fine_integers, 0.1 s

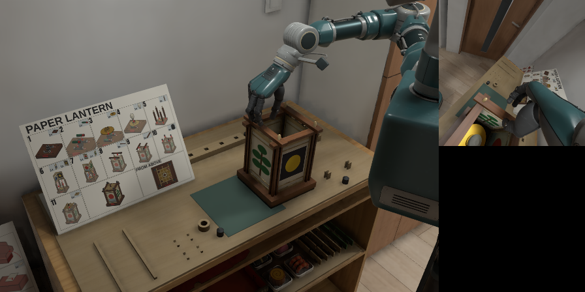R 423 -152 265, 3 2 -100, 45 89 3, 32, tips 15 23 125, 24 70 125, 6 70 125, -10 40 66, -22 40 58. Base. Camera 50 780 881, 39 -71 -58, -88 -48 0
42303,-15198,26540,7215,30357,330,3193,1548,2312,12450,2417,6966,12505,622,7043,12532,-1008,4033,6569,-2161,3990,5838,0,0,0

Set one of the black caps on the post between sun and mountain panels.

42345,-15182,26588,7218,30378,323,3170,1562,2303,12452,2414,6952,12502,617,6997,12529,-989,4009,6514,-2146,3890,5950,4,-2,0
